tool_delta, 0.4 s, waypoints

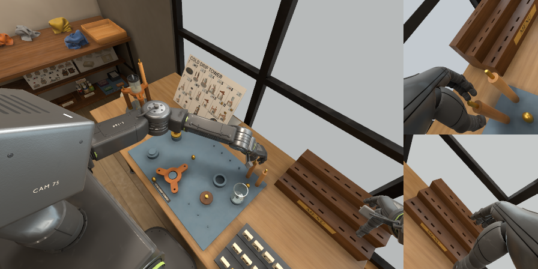R 427 485 128, 0 100 0, 66 0 75, 81, tips 13 -10 103, 18 89 104, 3 90 105, -11 90 102, -24 88 86. L 242 674 392, 0 100 0, -96 0 -27, 32, tips 13 -17 105, 20 -61 105, 5 -62 106, -8 -34 55, -18 -33 50. Base. Camera 820, 2 78 62, 100 -3 0

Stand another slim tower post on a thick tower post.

L499500530500500500500t500500500m500500500r500500500l501500500 B500500500
